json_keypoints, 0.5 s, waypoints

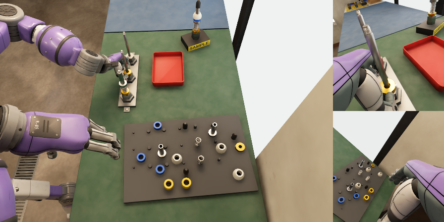R 417 -46 381, 0 0 -100, 100 0 0, 96, tips 15 -12 123, 21 106 124, 4 106 125, -13 107 122. L 491 407 45, 36 -10 -93, -26 -96 0, 16, tips 17 -24 106, 17 -67 108, 6 -44 67, -10 -41 60. Base. Camera 559 -249 806, 6 51 -86, 98 -18 -4
{"right": {"points": [417.1, -46.4, 501.4, 359.4, -46.2, 381.3, 475.4, -46.2, 381.5], "thumb": [14.9, -12.0, 123.1], "index": [21.1, 105.6, 124.2], "middle": [3.9, 106.3, 125.3], "ring": [-12.5, 106.7, 121.6]}, "left": {"points": [448.0, 419.1, 156.1, 486.6, 389.8, 44.8, 496.0, 424.3, 44.8], "thumb": [16.8, -24.5, 106.2], "index": [17.2, -66.6, 108.1], "middle": [6.3, -43.8, 67.4], "ring": [-10.0, -41.1, 60.4]}, "base": [0.0, 0.0, 0.000]}

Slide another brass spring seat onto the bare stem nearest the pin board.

{"right": {"points": [417.2, -46.4, 501.3, 359.5, -46.2, 381.2, 475.5, -46.2, 381.4]}, "left": {"points": [448.0, 418.8, 172.1, 486.0, 387.4, 60.8, 496.5, 426.4, 60.7], "thumb": [16.8, -20.9, 106.5], "index": [17.1, -70.1, 108.3], "middle": [6.3, -43.8, 67.5], "ring": [-10.0, -41.1, 60.5]}, "base": [0.0, -0.1, 0.000]}
